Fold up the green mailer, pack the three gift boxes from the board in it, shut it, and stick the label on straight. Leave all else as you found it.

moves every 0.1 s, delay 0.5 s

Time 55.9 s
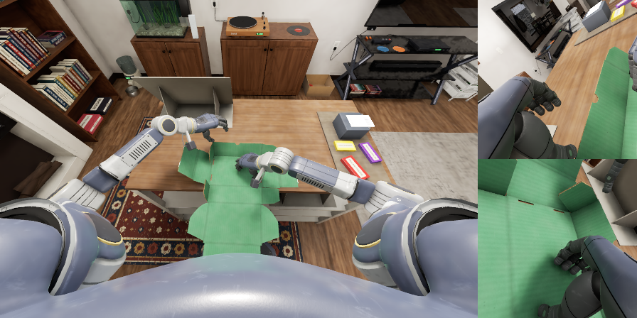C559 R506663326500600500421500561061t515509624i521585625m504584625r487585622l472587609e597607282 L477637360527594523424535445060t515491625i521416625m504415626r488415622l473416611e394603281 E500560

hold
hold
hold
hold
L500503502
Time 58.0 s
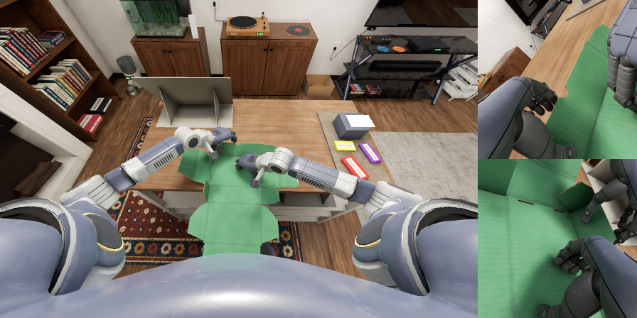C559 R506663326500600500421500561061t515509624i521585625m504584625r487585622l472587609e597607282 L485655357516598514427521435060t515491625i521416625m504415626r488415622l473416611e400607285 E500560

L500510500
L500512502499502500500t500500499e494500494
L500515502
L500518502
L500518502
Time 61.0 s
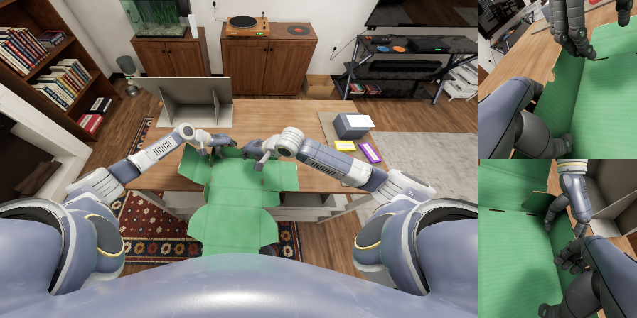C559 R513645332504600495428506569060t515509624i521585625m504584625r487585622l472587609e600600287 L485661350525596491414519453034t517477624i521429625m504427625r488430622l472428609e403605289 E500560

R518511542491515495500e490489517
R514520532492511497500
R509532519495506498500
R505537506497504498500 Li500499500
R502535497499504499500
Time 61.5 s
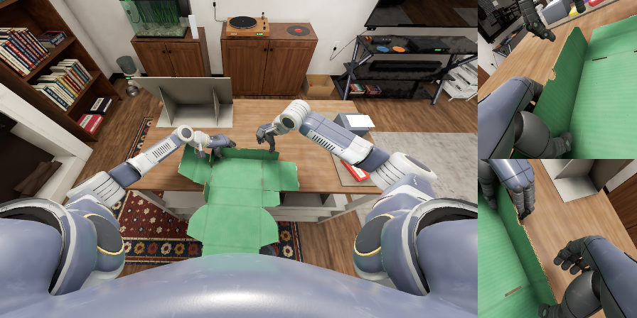C559 R527641350510597479454523586060t515509624i521585625m504584625r487585622l472587609e597593297 L484662351527596493414521454031t517475623i521430625m504428625r488433622l472431609e403607288 E500560

R499524488502505500500e514513479
R496510480505506501500e521511474
R491502477507504502500e521512472
R485500478508501502500e516512474 Lt498511502i500493501m500493501r500492500l500491501
R479500483507500502500e508511481 Lt498516502i500489500m500489500r500486500l501487500
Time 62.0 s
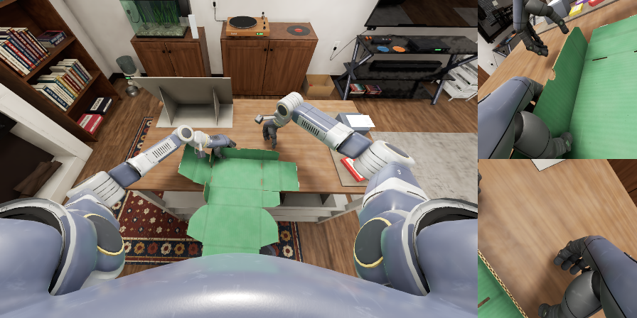C559 R534653361511593465472537589060t515509624i521585625m504584625r487585622l472587609e589594303 L484662350527596493414521454031t517475623i521429625m504428625r488433622l472431609e403607287 E500560

R477500490506500502500e502509489 Lt498521502i500489500m500489500l501486500
R486502496 Lt497523501m500493500r500489500
Rt502499500 Lt497525501l500495500
R499503503 Lt497526500l500497500
Rt502499500 Lt497528499
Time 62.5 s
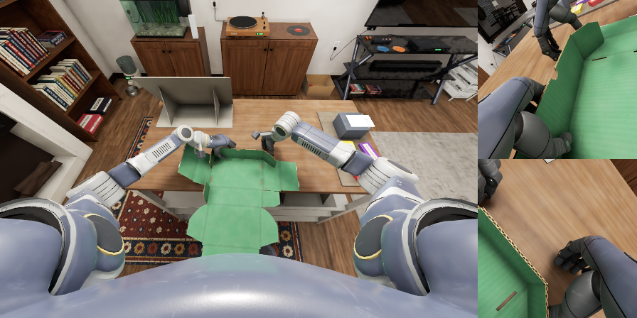C559 R530658351506596474478527594059t514510624i521585625m504584625r487585622l472587609e594600294 L484662350527596493414521454033t517475623i521427625m504427625r488432622l472429610e402607288 E500560

Lt497529499
Lt497530498
R498502502500500500500t502500500 L498503503500500500500t497530498
Rt502500501 Lt497531497
R499502503
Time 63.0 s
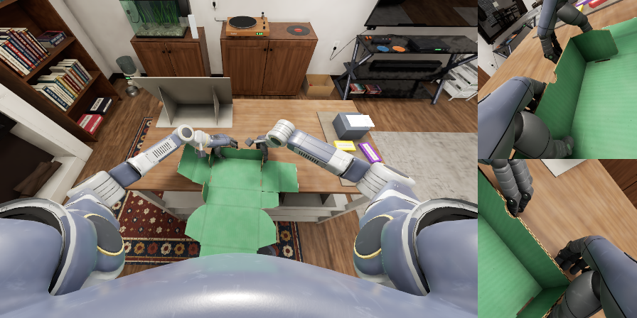C559 R524657348504598479478521595060t514509624i521585625m504584625r487585622l472587609e593602293 L485661351528596493414522454049t516480624i521416625m504416625r488416622l473414610e402607288 E500560

Lt498511497
Rt500501500 Lt498505498
Rt499501499 Lt499500499
Lt499496500
Lt499493501
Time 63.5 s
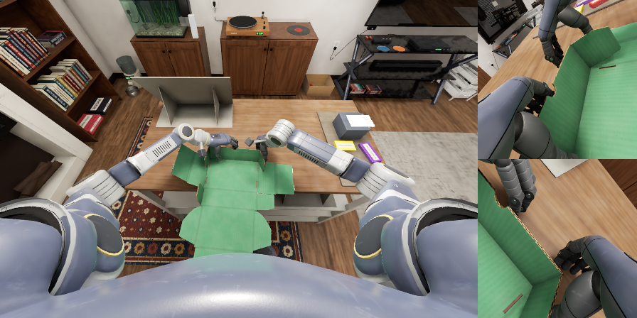C559 R524657347504598479478521595061t516509624i521585625m504584625r487585622l472587609e593602292 L485660351527596493414521454073t514504624i521416625m504416625r488415622l473413610e402606288 E500560

Rt499499500 Lt500489501
R499502501 L499512501t499489501
R497503501500500499500 L498520499499501499500t499488500
R488504503502500499500 L499523499t498489500
R478504507503500500500 Lt498491500
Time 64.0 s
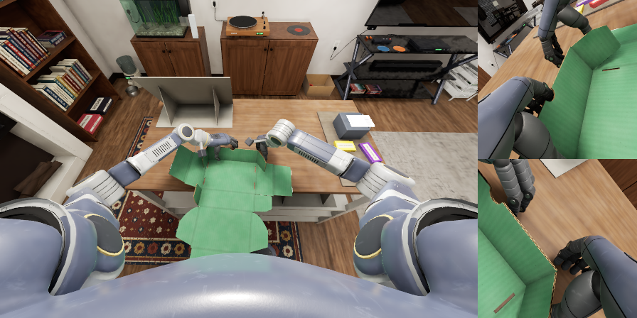C559 R524657347504598479478521595060t516510624i521585625m504584625r487585622l472587609e593602292 L485660351527596493414521454078t514509622i521416625m504416625r488415622l473413610e402606288 E500560

R475505513 L503522500500501498500t498492500
R476507517501501500500 Lt497492500
R480508519502500501500 Lt497491500
R484508519503500501500t503503500e493500506 Lt496490500
R490506515t504504501 Lt495489500
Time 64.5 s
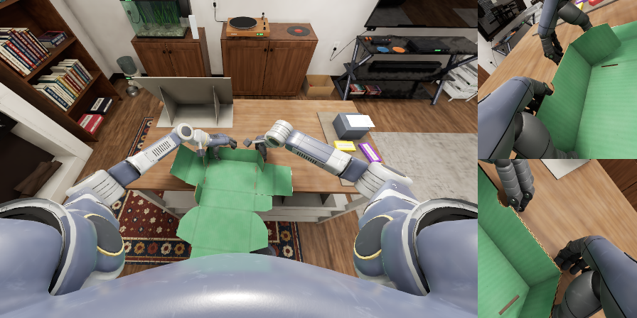C559 R522657348505598481478520596060t515509624i521585625m504584625r487585622l472587609e592603295 L484661351526596492414519453067t515498623i521416625m504416625r488415622l473413610e403606290 E500560

Rt504506501 Lt495488500
R499504506501500501500t506511501 Lt495487500i501500500
Rt507513501 Lt495485500
Rt507516501
Rt508517500 Lt494483500
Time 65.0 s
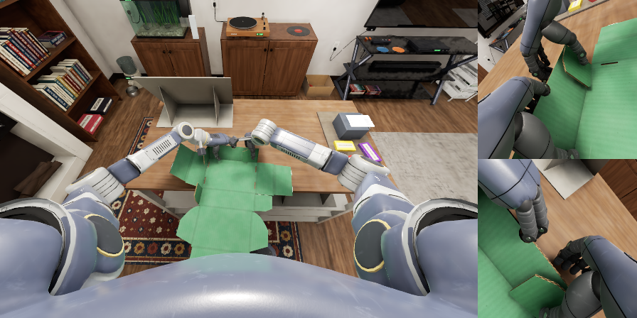C559 R510659355504599485478515596065t513504624i521585625m504584625r487585622l472587609e582603302 L483661352524597491413517453066t517497624i521416625m504416625r488415622l473413610e403605291 E500560

Rt508519500 Li502500500
Rt508520500 Lt494481499
Rt508520500 Lt494480499
R500504505500501500500t504507501i500495500m500495500r500495500l500495500 Li502501500
R500503503499502501500t502502500 Lt494479499
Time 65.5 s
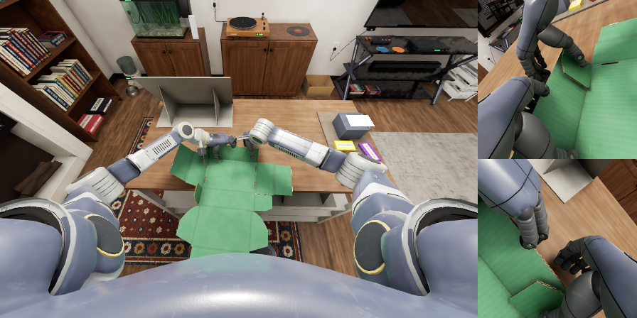C559 R509659356503599486478514596069t512500624i521585625m504584625r487585622l472587609e581603303 L483661352524597491413517453067t516497624i520415625m504416625r488415622l473413610e403605291 E500560

R500503501499503501500t502501500i500495500m500495500r500495500 Lt494478499
R502503500498503500500i500495500m500495500r500495500l500496500
R503502500498503500500i500495500r500495500l500496500 Lt494477499
R503501499498503501500i500495500m500496500r500494500l500496500 Lt494476499
R503501499498502501500i500495500m500496500r500494500l500496500 Lt494475499i500501501
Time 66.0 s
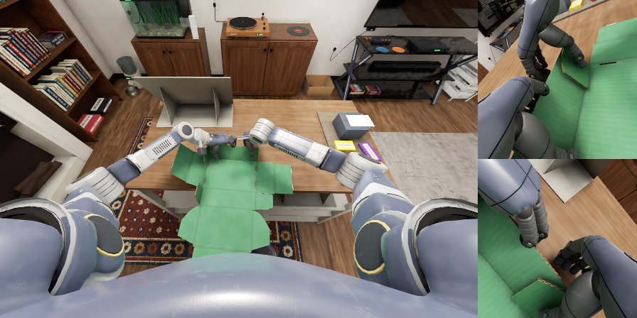C559 R509659356504599486478515596064t513504624i521583625m504584625r487584622l472585609e581603303 L483661352524597491414517452066t516496624i521415625m504416625r488415622l473413610e403605291 E500560

R502502499498502500500i500495500m500496500r500494500l500496500 Lt494474499
R502502500498502500500i500496500m500496500r500494500l500496500 Li499501500
R502502500498502501500i500496500m500496500r500494500l500496500 Lt495473498
R502502499497503501500i500496500m500496500r500494500l500495500 Lt495473498
R502502499i500496500m500496500r500494500l500495500 Lt495472498
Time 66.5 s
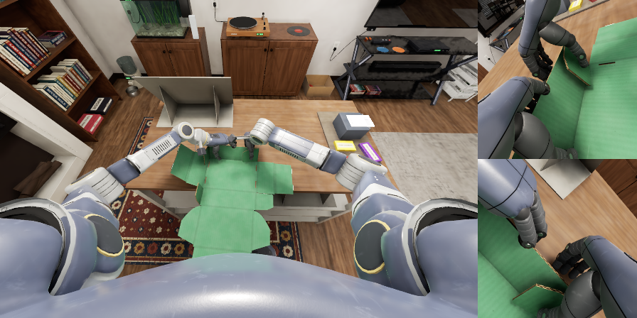C559 R510658354501599483483517597056t515504624i521575625m504576625r487575622l473578609e582604302 L483661351524597491414517453065t515495624i522416625m504416625r488415622l473413610e403605291 E500560

R501502500498502500500i500496500m500496500r500494499l500495500
R502502500498503500500i500496500m500496500r500494499l500495500 Lt495472497
R502502500498503501500i500495500m500496500r500494500l500495500 L505521501
R502502500498502501500i500495500m500496500l500495500
R502502499497502500500i500495500m500496500r500495500l500494500
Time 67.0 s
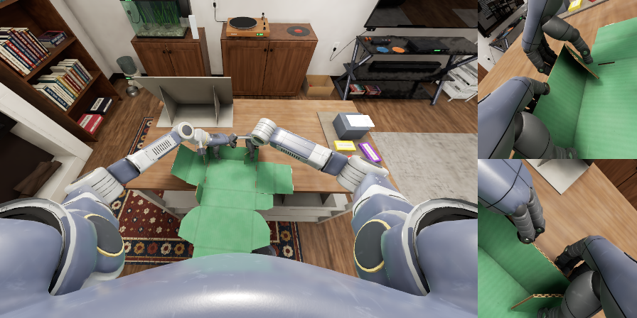C559 R511658352500598480487520597049t515504624i521568625m504569625r487565622l473572609e583604301 L483661351524597491413517453063t515494625i521416625m504416625r488415622l473413610e403605291 E500560

R502502499497503500500i500495500m500496500r500494500l500494500 Lt496479497
R502502500498502501500i500495500m499496500l500494500
R502502499498502501500i500500499m499496500r500499499l500494500 Lt496480497
R502502499498502500500i500500499m500496500l500495500 Lt496481498
Rm500495500 Li499502500
